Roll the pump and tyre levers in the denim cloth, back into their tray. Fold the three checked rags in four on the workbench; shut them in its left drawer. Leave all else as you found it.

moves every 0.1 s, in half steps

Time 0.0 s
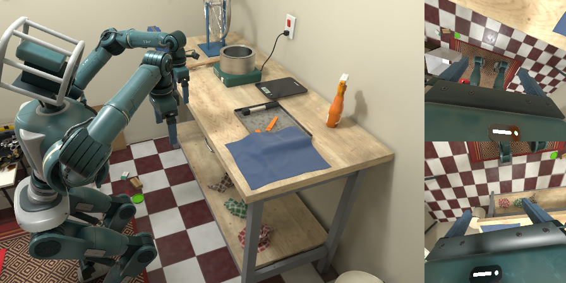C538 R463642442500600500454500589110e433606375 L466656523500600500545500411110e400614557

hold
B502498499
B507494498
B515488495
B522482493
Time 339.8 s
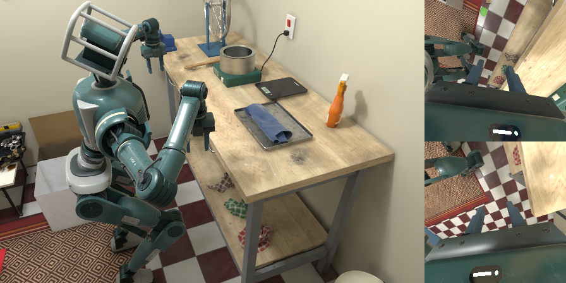C538 R484670455500600500598500517050e462649392 L428670609500600500586500550050e369648641

hold
hold
hold
hold
hold
hold
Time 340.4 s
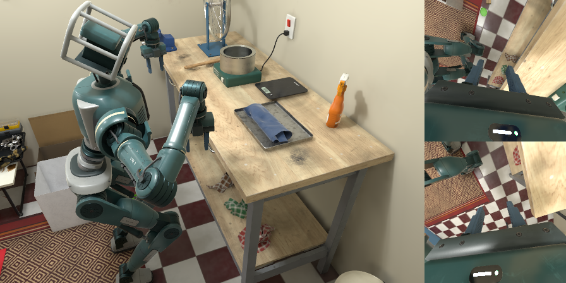C538 R484670455500600500598500517050e462649392 L428670609500600500586500550050e369648642

R500508500e500508500 L500508500e500508500
R500522500e500522500 L500522500e500522500
R500534500e500534500 L500534500e500536500
R500546500e500544500 L500546500e500544500
R500552500e499546499 L500552500e497546500
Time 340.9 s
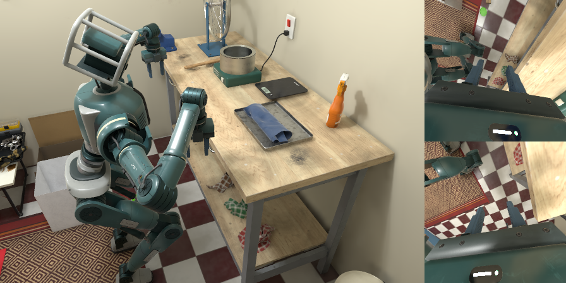C538 R484677455500600500598500517050e462656392 L428677609500600500586500550050e369655642

R500546500e499542499 L500546500e497542500
R500538500e500538500 L500538500e500538500
R500538500e500538500 L500538500e500538500
R500538500e500538500 L500538500e500538500
R500536500e500538500 L500536500e500538500
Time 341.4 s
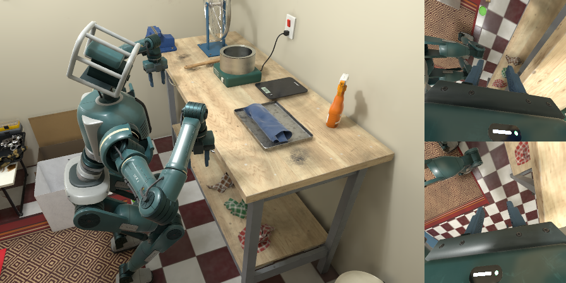C538 R484689455500600500598500517050e461667392 L428689609500600500586500550050e369667642

R500538500e500540500 L500538500e500540500
R500540500e500542500 L500540500e500542500
R500538500e501542501 L500538500e501542501
R500530500e503536503 L500528500e503536500
R500516500e501520501 L500516500
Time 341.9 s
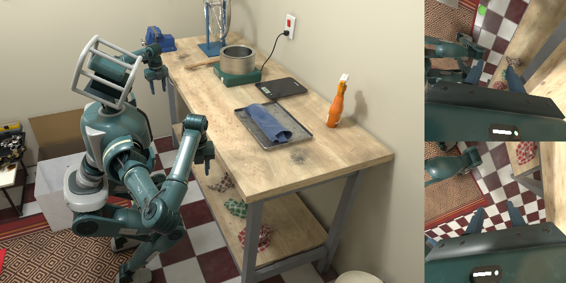C538 R484699455500600500598500517050e462679392 L428699609500600500586500550050e369678642

hold
hold
hold
hold
hold
R500506500 L500506500
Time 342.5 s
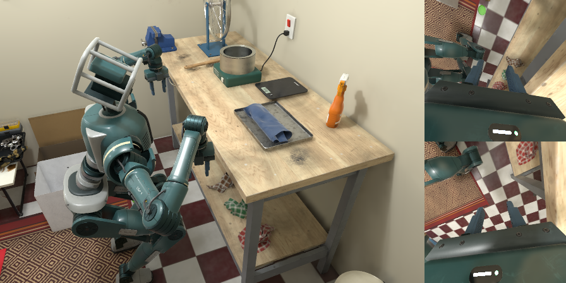C538 R484700455500600500598500517050e462679392 L428700609500600500586500550050e369678642

R500516500e500516500 L500516500e500516500
R500530500e501532501 L500530500e500532500
R500542500e500544500 L500542500e500544500
R500550500e499548499 L500550500e500548500
R500556500e497550497 L500556500e497550500
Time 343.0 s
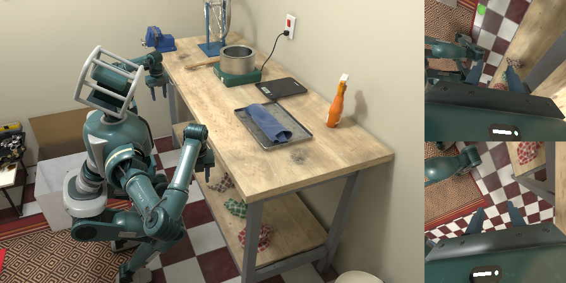C538 R484707455500600500598500517050e462688392 L428708609500600500586500550050e369687642

R500552500e499548499 L500550500e497548500
R500546500e500546500 L500546500e500546500
R500542500e500544500 L500542500e500544500
R500544500e500544500 L500544500e500544500
R500542500e500544500 L500544500e500544500
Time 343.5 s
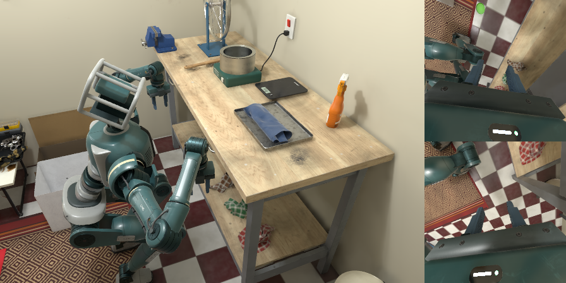C538 R484722455500600500598500517050e461701392 L428722609500600500586500550050e369700642

R500538500e501542501 L500538500e501542501
R500528500e503534503 L500528500e503534500
R500514500e501518501 L500514500e503518500
hold
hold
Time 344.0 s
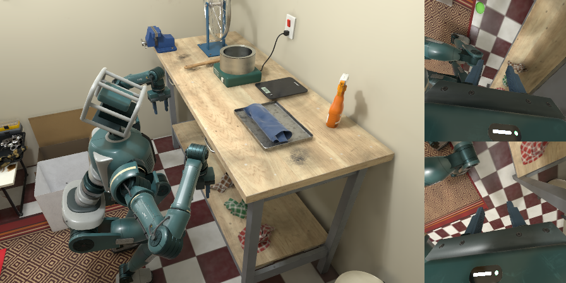C538 R484728455500600500598500517050e462708392 L428728609500600500586500550050e369707642

hold
hold
L500512503500500500510
R500500500 L500526503
L500548506
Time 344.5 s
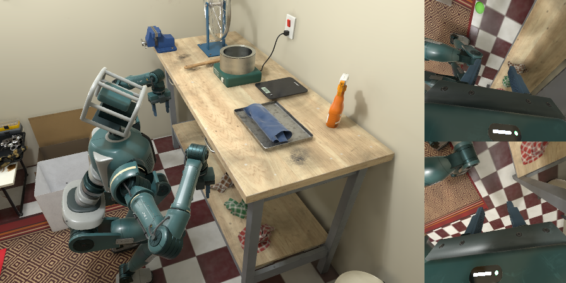C538 R484728455500600500598500517050e462708392 L428731609500600500586500550060e368709642

L500566508
L500582511
L500590511
L500592511
L500592511
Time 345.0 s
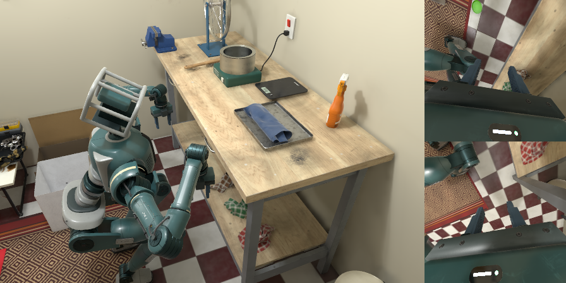C538 R484728455500600500598500517050e462708392 L428756613500600500586500550060e361718641

L501592510
L506592506
L511590500499498499500
L514590495497496497500
L517590489494494494500
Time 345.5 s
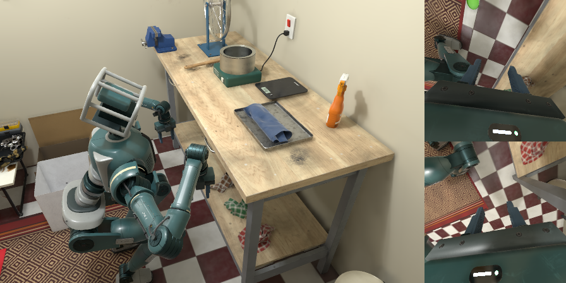C538 R484728455500600500598500517050e462708392 L431782613501600498586500552060e360721640

L522588485492490491500
L529588481489490491500
L532584475489490491500
L534582475490488493500
Re500498500 L542580474489488491500e563514511
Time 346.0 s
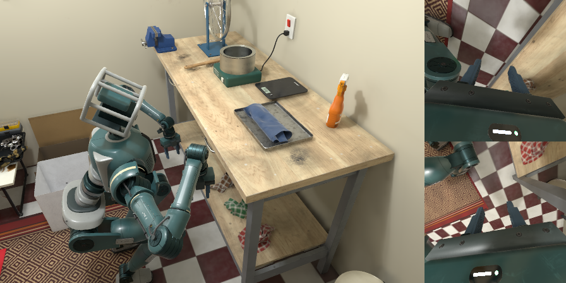C538 R484728455500600500598500517050e462708392 L438804608507599490581500559060e372720643

L551572473489488491500
L560562473490490493500
L568548479494494494500
L568536482
L571524484
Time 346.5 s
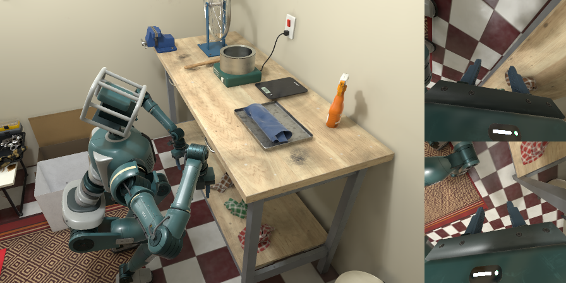C538 R484728455500600500598500517050e462708392 L454820601513598484577500564060e394726644

L572516486
L574512487
L574510487
L577508487e568510476
L575508489e570506472
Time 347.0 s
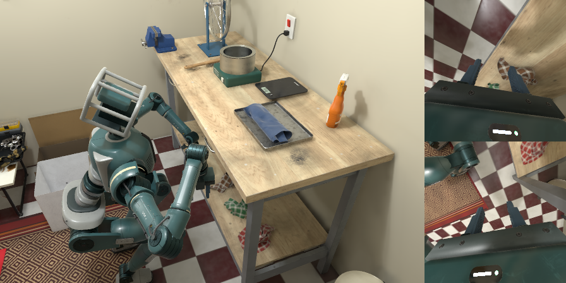C538 R484728455500600500598500517050e462708392 L477824597513598484576500564060e413730638

L575508489e563510470
L574508487
L567508489
L560506490
L543506492
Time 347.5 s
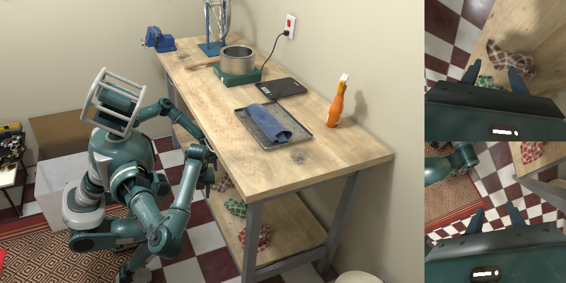C538 R484728455500600500598500517050e462708392 L494826594513598484576500564060e428733630

L527502496
L513500499
hold
hold
L497504500500496500480
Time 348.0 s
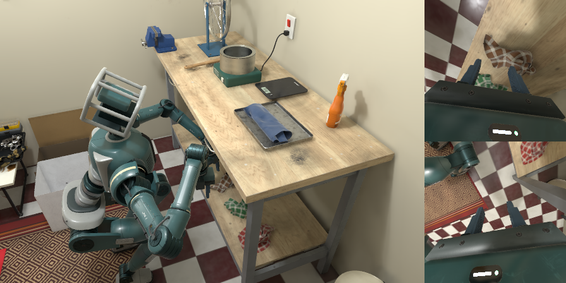C538 R484728455500600500598500517050e462708392 L498826593513598484576500564060e431734628

L494506500500492500500
L492510500501488501500
L490516498501482501500
L487520495501476501500
L483522497501472501500
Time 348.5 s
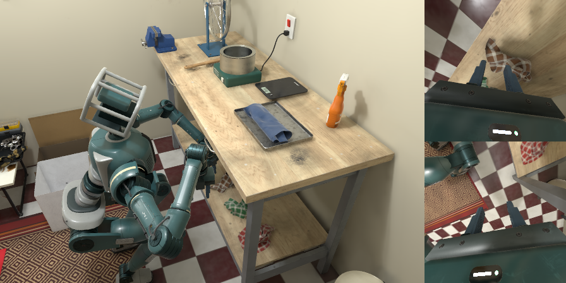C538 R484728455500600500598500517050e462708392 L495830592515598487564500577040e430735628

L483522497501470501500
L483522497501470501500
L483522497501472501500
L483522497501472501500
L483520497501474501500
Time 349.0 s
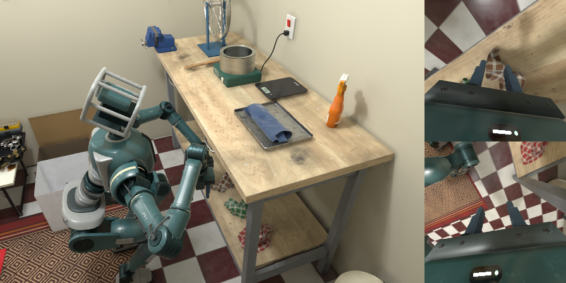C538 R484728455500600500598500517050e462708392 L490836592516598493540500591040e429738628

L486516497501478501500
L492512500500484500500
L494508500500492500500e503500497
L497504500500496500500
hold
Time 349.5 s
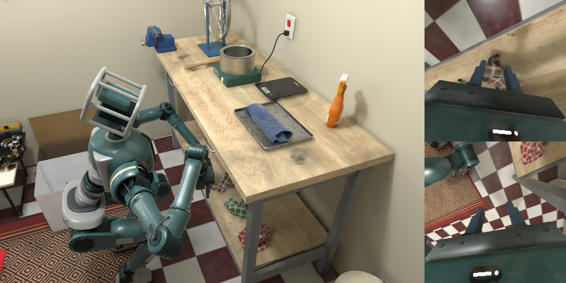C538 R484728455500600500598500517050e462708392 L488839591517598495530500595040e429739627

hold
hold
L500506500
L501516499
L500526497
L500530497
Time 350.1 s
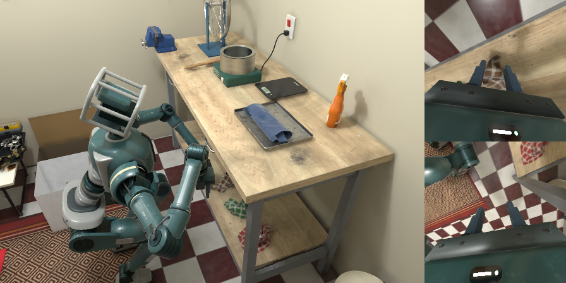C538 R484728455500600500598500517050e462708392 L488842591517598495531500595040e430741626

L500528497
L500520497
L500510500
hold
L500500500
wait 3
L500502500
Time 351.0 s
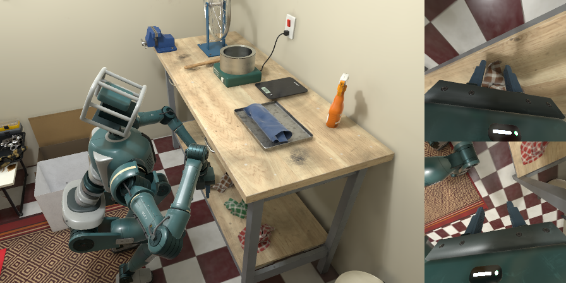C538 R484728455500600500598500517050e462708392 L488847591517598495531500595040e431744624

L500506500
L500510500
L500510500
L499510499
L499510499
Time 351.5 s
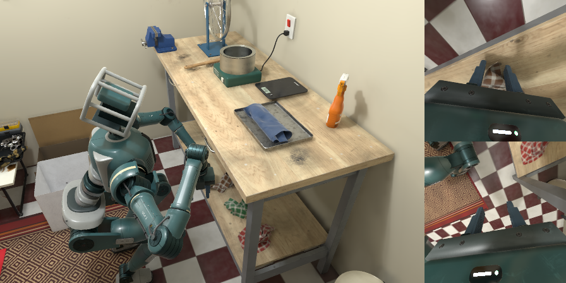C538 R484728455500600500598500517050e462708392 L488849591517598495531500595040e431746623

L500510500
L500508500
L500504500
hold
hold
L500502500
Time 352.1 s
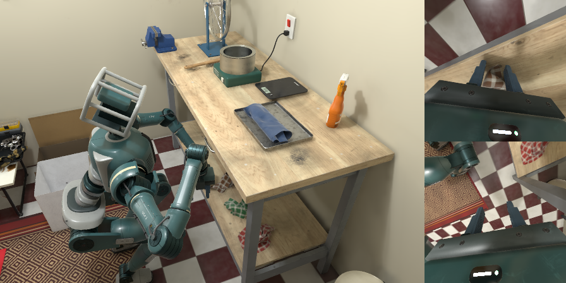C538 R484728455500600500598500517050e462708392 L488851591517598495531500595040e431747623

L503502500
L504504499499500501500
L504504499
hold
hold
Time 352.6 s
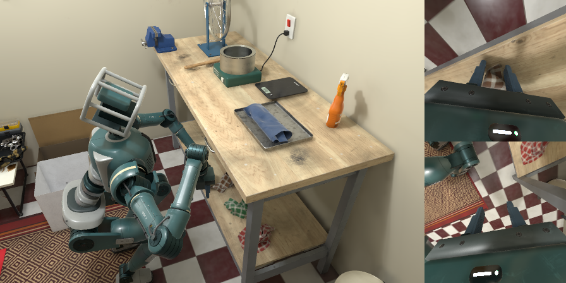C538 R484728455500600500598500517050e462708392 L489851591516599494531501595040e432747622

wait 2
L500502500
L500504500
L500504500
hold
L500502500
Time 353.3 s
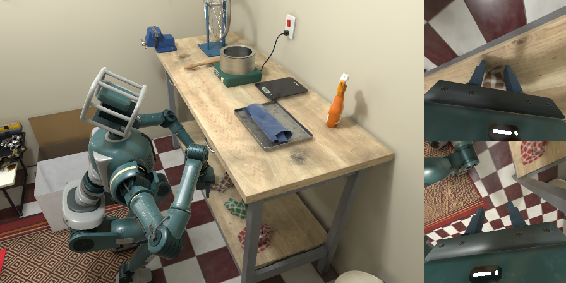C538 R484728455500600500598500517050e462708392 L489852591516599494531501595040e432748622

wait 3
L500504500
hold
L500506500
hold
hold
L500504500
L500502500
L500500500
hold
hold
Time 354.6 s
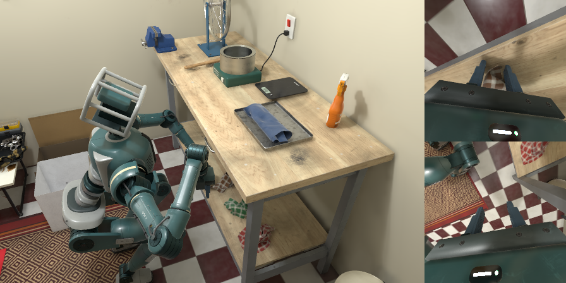C538 R484728455500600500598500517050e462708392 L489852590516599494531500595040e432748621

L500500500500500500495
hold
L500500500500500500495
hold
L500500500500500500495
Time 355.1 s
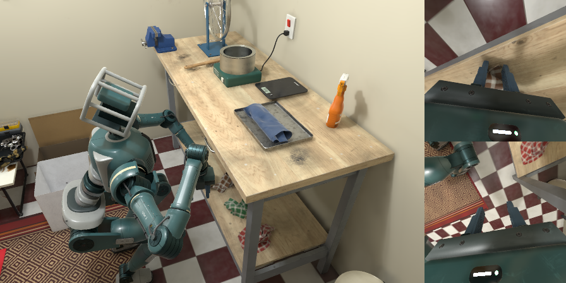C538 R484728455500600500598500517050e462708392 L489853591516599494531500595030e432748621

hold
L500500500500500500495
hold
L500500500500500500495
hold
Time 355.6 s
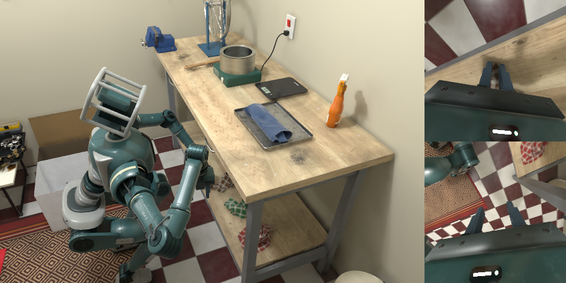C538 R484728455500600500598500517050e462708392 L489852591516599494531500595016e432748621

L500500500500500500495
hold
L500500500500500500497
hold
L500502500500500500497
